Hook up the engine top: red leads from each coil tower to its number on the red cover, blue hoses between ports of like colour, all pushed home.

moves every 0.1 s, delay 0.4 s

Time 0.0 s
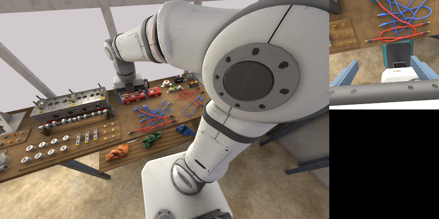C550 R464595342499600501597500524110e525513275 E486551

hold
B498500499
B493500495
B485500489
B478500481
B471501473
B465501466
R501500500 B459501461
B454501456
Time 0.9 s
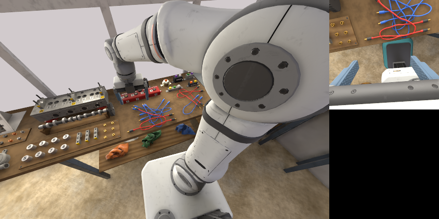C550 R464596342499600501597500524110e525513275 E486551

B449502450
B446502445
R500500500 B444503442
B444504441
B444505440
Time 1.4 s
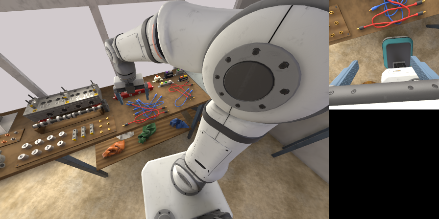C550 R464596342499600501597500524110e525513278 E486551

B445505443
B447506446
B450506450
B453506457
B458506466
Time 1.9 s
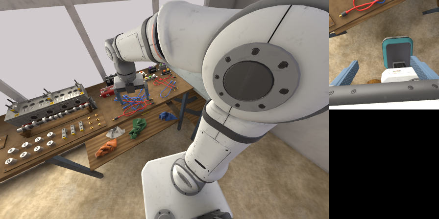C550 R464596342499600501597501524110e525513275 E486551

B465506473
B472506481
R499500500 B478507493
R498500499 B484507499
B491507503
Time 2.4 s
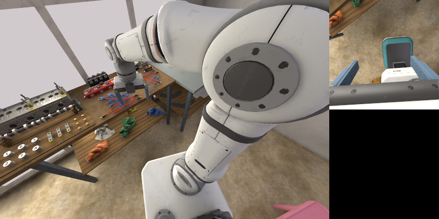C550 R464595342499600501597501524110e525513275 E486551

B498507504
B505507503
B512507499
B518506492
B524506484
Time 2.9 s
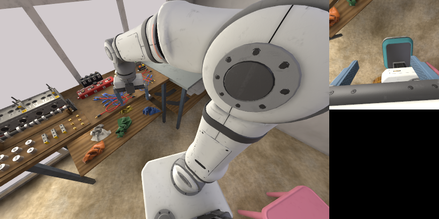C550 R464595342499600501597501524110e525513275 E486551

B529505480
B535504477
B540503473
B544502470
R500500501 B547501467
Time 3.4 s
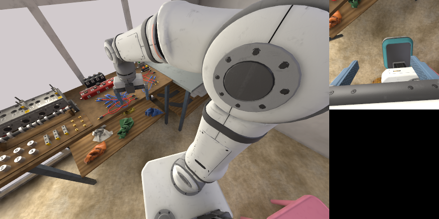C550 R464595342499600501597500524110e525513275 E486551

B550500465
B552499464
B553498464
B554497466
B554496468
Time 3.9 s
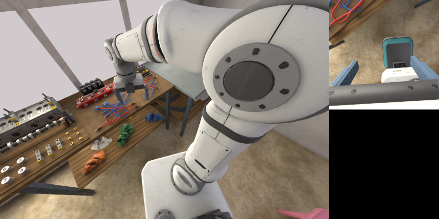C550 R464595342499600501597500524110e526513272 E486551

B553495471
B550495474
B548494479
B544494483
B540494489
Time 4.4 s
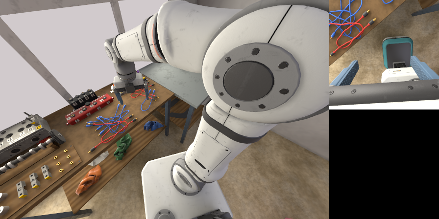C550 R464595342499600501597500524110e525513275 E486551

B534494494
R500500499 B529493499
B523493505
B517493510
B511493511
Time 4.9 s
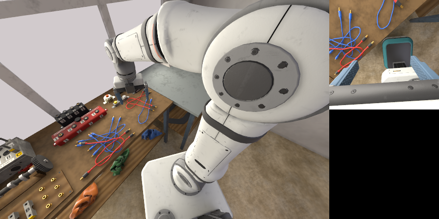C550 R464595342499600501597500524110e526513275 E486551

B505493512
B504493518
B506494527
B510494542
R499501501 B513494558
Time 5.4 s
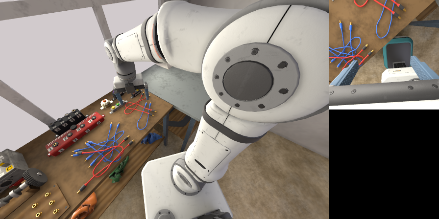C550 R464596341499600500597501524110e525513275 E486551

R499500499 B515494576
B518495593
R499500499 B520496606
B522497618
R500499499500499500500 B523498627
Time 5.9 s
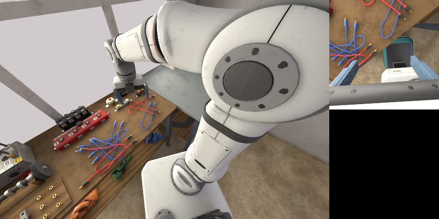C550 R464596341499600501597501524110e526513275 E486551

B524500630
R498501501 B523500627
B521500622
B520503611
B516502595
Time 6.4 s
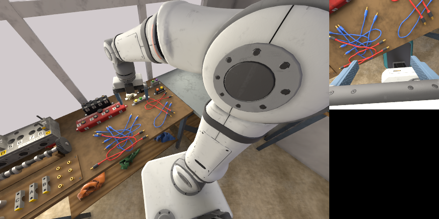C550 R464595341499600501597500525110e526513275 E486551

R501500500 B511501579
B509504558
R498501502 B505505538
R500501502500501500500
hold
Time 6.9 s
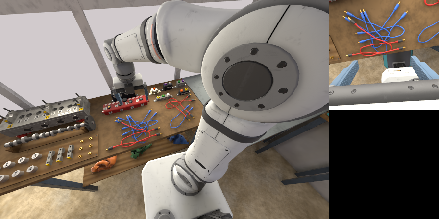C550 R463595341499600501597501525110e525513276 E486551

R501500500
hold
hold
hold
hold
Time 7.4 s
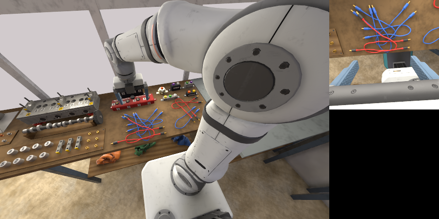C550 R464595342499600501597500524110e526513275 E486551

hold
hold
hold
B500500500 E509500
E532499
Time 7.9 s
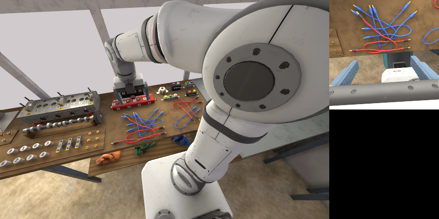C550 R464596342499600501597501524110e525513275 E486551

E562498
E584497
E585497
E563498
hold
hold
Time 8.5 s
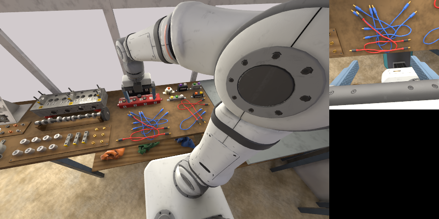C550 R482596346499600501600501509110e532513271 E495550

hold
hold
hold
hold
R492499512491502502460
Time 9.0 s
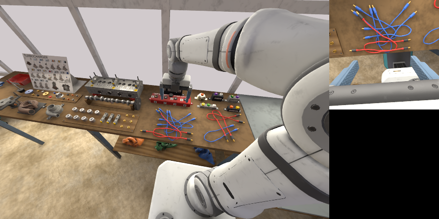C549 R513596346500600501598501482110e542513260 E510550

R484501525481505504460
R480515534475511506460
R480528530474518508460
R484538519477526509460
R487544511481531510460
R490543506486535510460
